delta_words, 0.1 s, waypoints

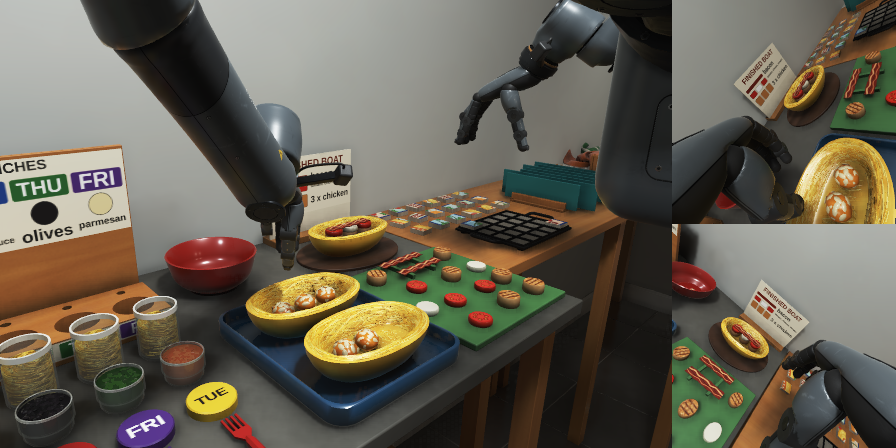R 284 137 914, 0 100 0, -72 0 70, 96, tips 17 -13 122, 29 106 123, 6 107 125, -18 107 121. L -71 275 709, -2 100 9, 8 9 -99, 38, tips 17 -19 124, 26 -74 125, 6 -74 125, -13 -40 66. Base. Camera 392, 0 31 95, 100 -1 0

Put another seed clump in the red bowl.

R left 1 near 1 tipaway 0t500500500 L right 60 near 70 tipnear 3 cw 6 close 1t500500500i501500500r500500500 B500500500
